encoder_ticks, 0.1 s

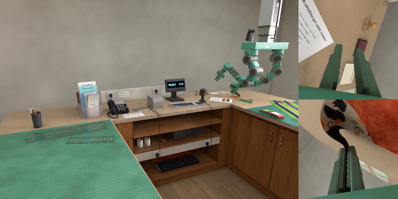R joints -48 -12 44 48 86 124 8, 397 -75 36, 38 -71 -59, 22 69 -69, 2. L joints -2 -37 56 104 123 116 51, 436 296 248, 45 30 -84, 88 -1 47, 22. Torso joints 490. Base. Camera -1545 2276 688, 87 -43 -26, -44 -90 0
1506,1915,2553,2591,3026,3457,2134,2,2022,1625,2680,3230,3444,3367,2630,22,490,0,0,2048

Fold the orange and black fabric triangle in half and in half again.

1510,1977,2541,2512,3018,3488,2038,0,2023,1626,2681,3229,3445,3368,2629,22,490,0,0,2048
